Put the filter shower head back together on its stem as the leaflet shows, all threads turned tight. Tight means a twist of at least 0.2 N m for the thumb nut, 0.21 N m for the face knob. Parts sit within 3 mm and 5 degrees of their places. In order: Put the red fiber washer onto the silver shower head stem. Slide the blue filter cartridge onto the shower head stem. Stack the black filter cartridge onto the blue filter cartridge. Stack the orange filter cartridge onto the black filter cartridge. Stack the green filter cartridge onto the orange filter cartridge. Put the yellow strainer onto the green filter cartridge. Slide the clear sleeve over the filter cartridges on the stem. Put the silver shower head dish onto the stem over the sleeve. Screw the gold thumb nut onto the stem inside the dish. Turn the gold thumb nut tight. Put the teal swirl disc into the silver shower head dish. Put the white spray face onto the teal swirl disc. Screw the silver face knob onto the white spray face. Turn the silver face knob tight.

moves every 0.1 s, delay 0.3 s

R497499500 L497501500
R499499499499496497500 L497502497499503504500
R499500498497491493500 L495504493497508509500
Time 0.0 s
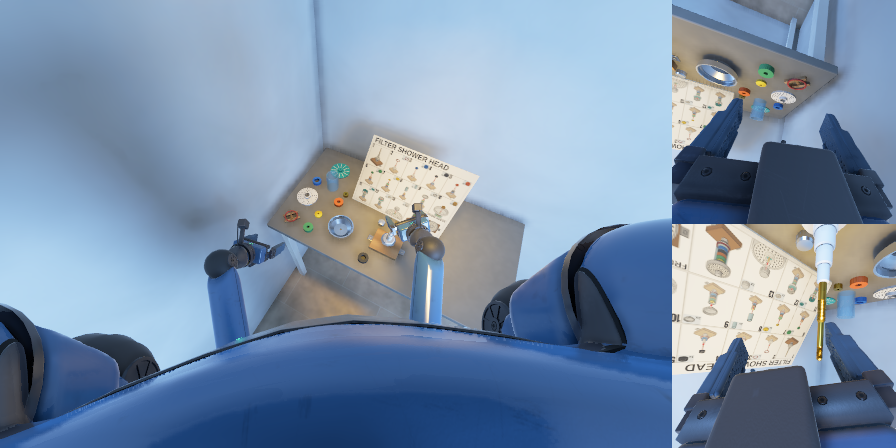C561 R558677358491556582406522475094e547647231 L442679331524576561405504532094e449647219

R495499496495485488500 L489507488494514515500
R490498494493479484500 L481510484492520520486
R488497493492476481500 L476512483491523523500
R488496493492475480500 L475513482491523524500
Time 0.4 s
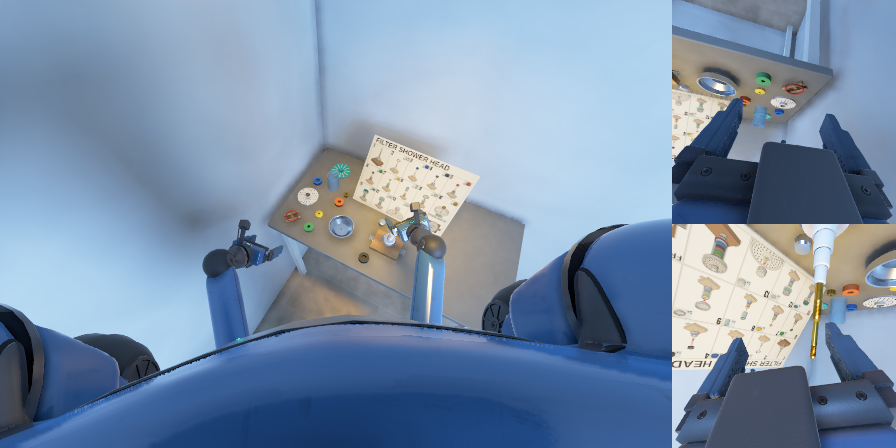C561 R556677357487560579413530462094e546647233 L438681328520581554410493544094e448647220

R489497493492474481500 L476512482491522524500
R491497492492474481500 L477511482491522525500
R493496492492475480500 L477510483491523525500
R493496492492475480500 L476510483491523524500
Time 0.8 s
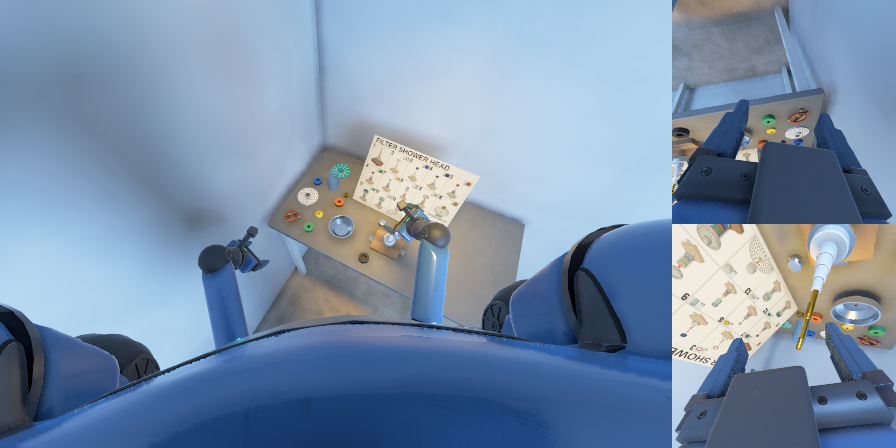C561 R552675354479574564445545430094e549648239 L428686320505592538437473573080e449648223

R493495492492475481500 L476510483491523524500
R493494493491475481500 L475510483491523524500
R495493493492476481500 L475509484491522524500
R497493493493477482500 L476509484491522524500
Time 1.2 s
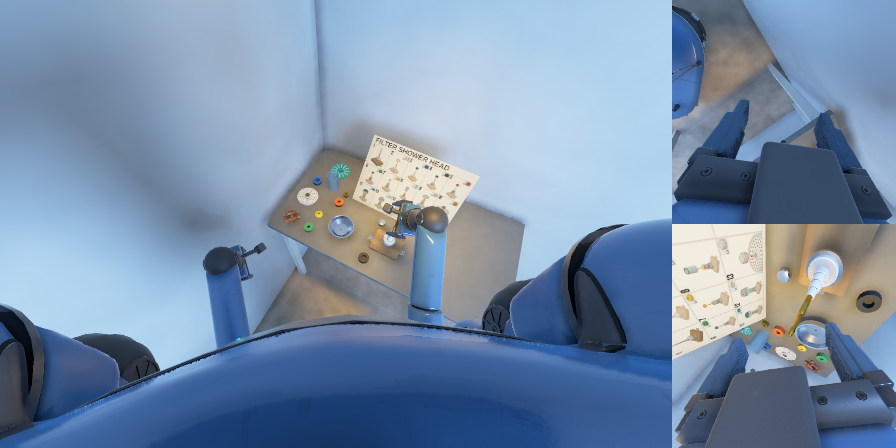C561 R548674350483587546491545411094e550649248 L417691312481594528479469592080e448647220

R499493494493479483500 L476508485492523524500
R500493495493480485500 L476507485492523525500
R501492496495480487500 L480506487492520522500
R501491497499480489500 L485505491494515516500
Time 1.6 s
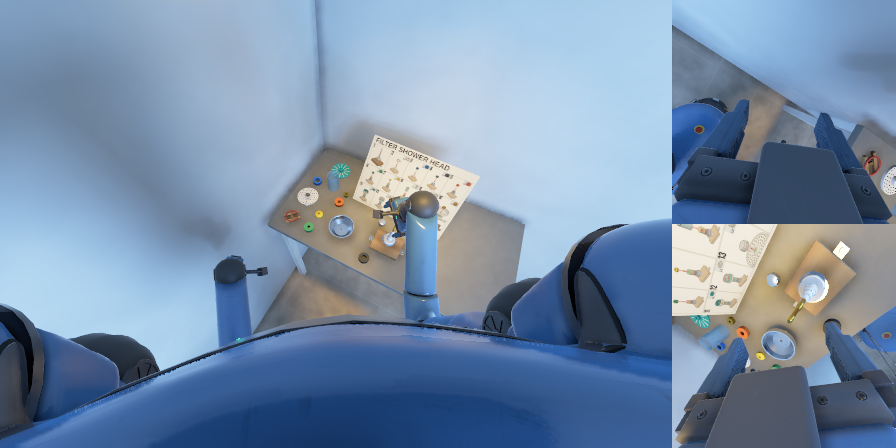C561 R547670347496595530538529412094e551649256 L405696305454585527527484595080e450645212

R503490498502478492500 L490503494497509510500
R505490499503475494500
R507490500504473494500
R509490502505471494500 L501500500500500500500
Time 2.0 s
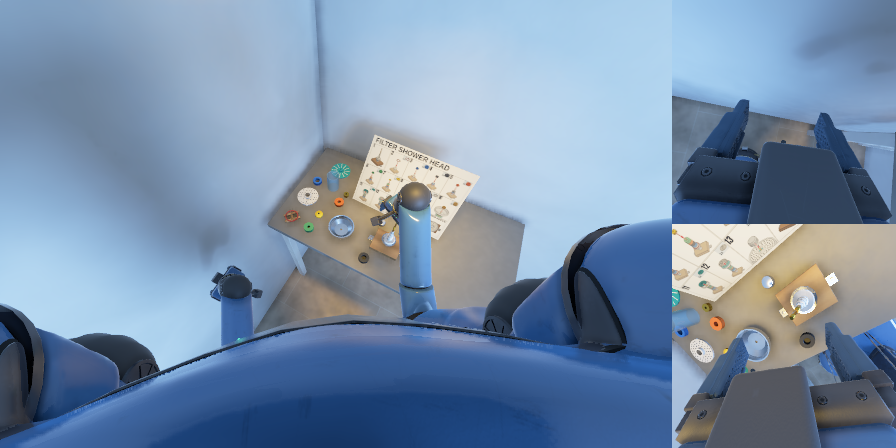C561 R548666346501596529569520430094e551649259 L399697301443576531547499588080e452643206

R510490502506469494500 L500500500
R510491502506468493500
R510492502505468493500
R511492502505468493500
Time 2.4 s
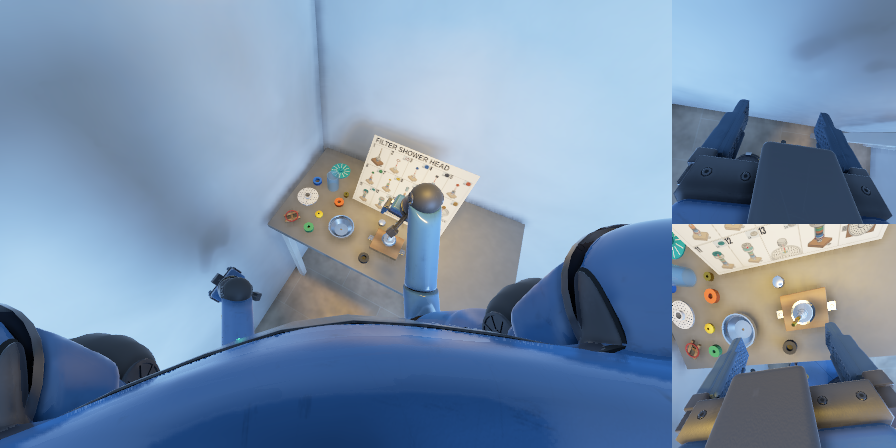C561 R552662346495593536594517470094e551649257 L399697301442576531547499588080e452643206

R512492502506468493500
R511493503506469493500
R510494502505473494500
R508496502503478495500
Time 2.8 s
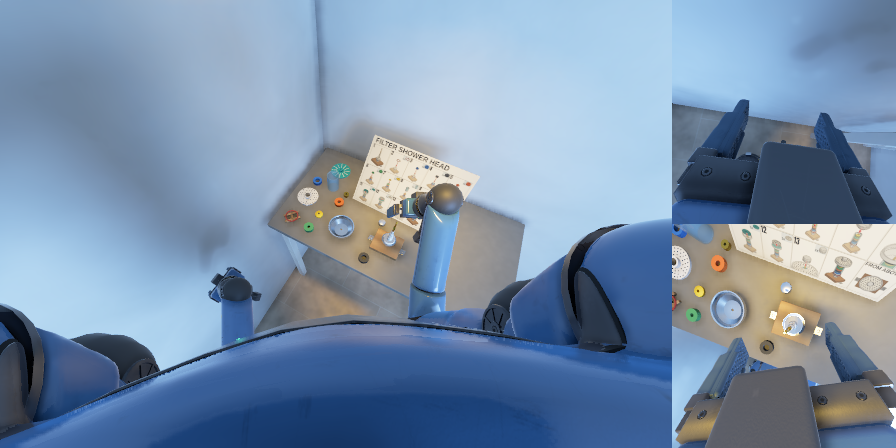C561 R556659347487591539599508513094e552649258 L399697301443576531547499588080e452643206

R505498501502487497500
R502499500501495499500
hold
hold
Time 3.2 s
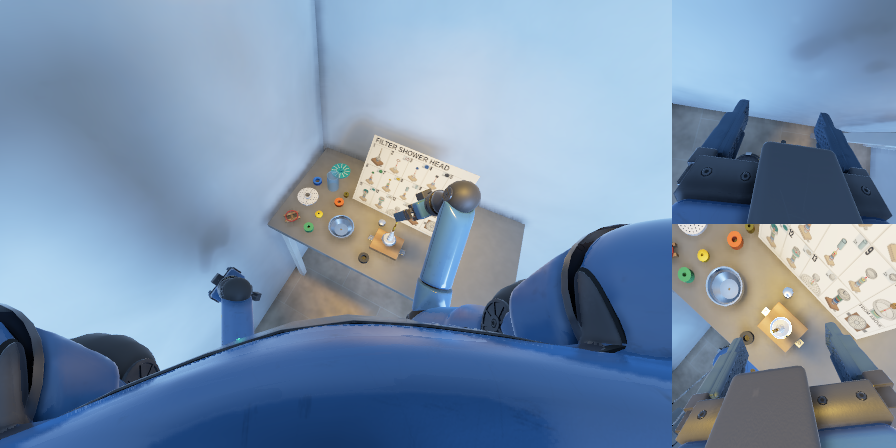C561 R560657348480590539590500544094e554648261 L399697301443576531547499588080e452643206

hold
B501501496
B504503487
B508506474
B512508461
